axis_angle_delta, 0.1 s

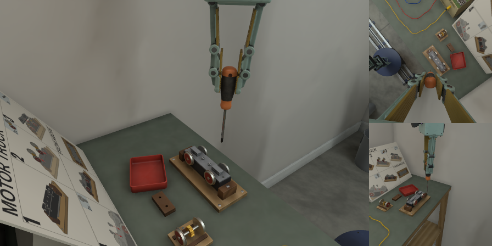R 593 -444 251, 0 0 -100, 71 -70 0, 32. Camera 976 -64 477, -48 -69 -54, -82 57 0

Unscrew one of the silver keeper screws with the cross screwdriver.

position: -0.6 0.1 0.0; rotation: 0.00 0.03 -1.00 20.5; gripper: 2.2
